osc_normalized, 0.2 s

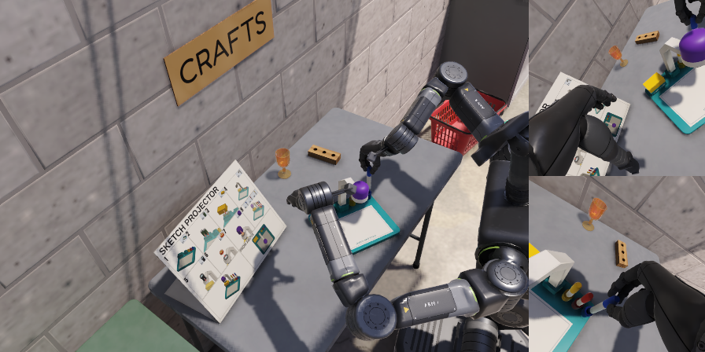R 466 -181 160, 0 0 -100, 85 -53 0, 7, tips 16 36 124, 24 59 125, 6 56 126, -9 40 63, -20 38 55. L 564 143 241, 0 0 -100, -64 77 0, 96, tips 15 12 123, 21 -106 124, 4 -106 125, -13 -107 122, -28 -104 102. Base. Camera 239 937 1277, 35 -62 -70, -91 -40 -10

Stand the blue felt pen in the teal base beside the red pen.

[0.002, 0.000, -0.053, 0.000, 0.000, 0.000, 1.00, 0.000, 0.000, 0.000, 0.000, 0.000, 0.000, 0.000, 0.000, 0.000, 0.000, 0.000, 0.000, 0.000, 0.000, 0.000, 0.000, -0.002, 0.000, 0.000, 0.000, 0.000, -1.00, 0.000, 0.000, 0.000, 0.000, 0.000, 0.000, 0.000, 0.000, 0.000, 0.000, 0.000, 0.000, 0.000, 0.000, 0.000, 0.000, 0.000, 0.000]
